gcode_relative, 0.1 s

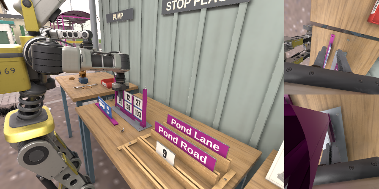R 474 76 92, 0 -1 -100, 100 -1 0, 3. L 357 307 302, 0 0 -100, 100 -2 0, 30. Base. Camera -18 -779 493, 58 73 -35, 79 -61 3

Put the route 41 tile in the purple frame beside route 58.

T1 G91 G1 X0.0 Y0.0 Z0.0 A0.0 B0.0 C0.0 S29.9
